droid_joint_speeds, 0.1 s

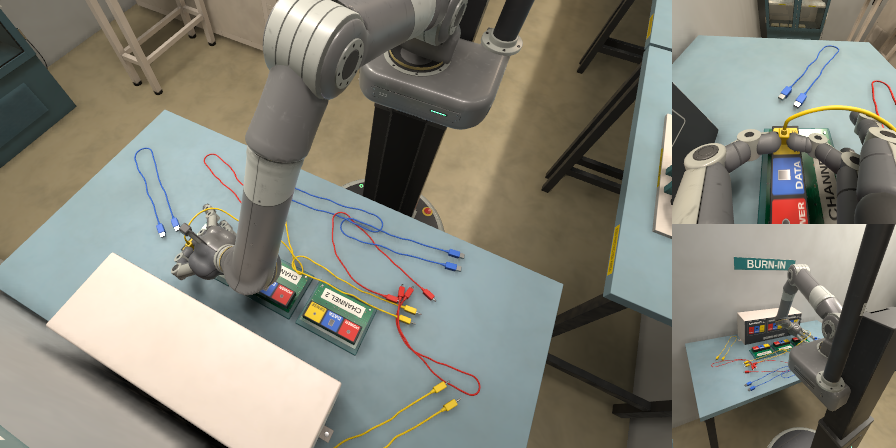R joints 8 66 -3 91 -92 63 -137, 585 -328 54, -9 -81 -58, -99 11 1, 6, tips 0 -16 157, 30 95 176, 0 13 160, -30 95 176. Torso joints 902. Base. Camera 778 136 839, -44 -20 -87, -43 90 1

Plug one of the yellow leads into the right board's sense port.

[0.00, 0.01, 0.00, -0.02, 0.00, 0.00, -0.01, 1.00, 0.000, -0.100, 0.062, 0.000, 0.113, -0.061, 0.000, 0.159, 0.101, 0.000, 0.093, -0.050, 0.002, 0.000, 0.000, 0.00]
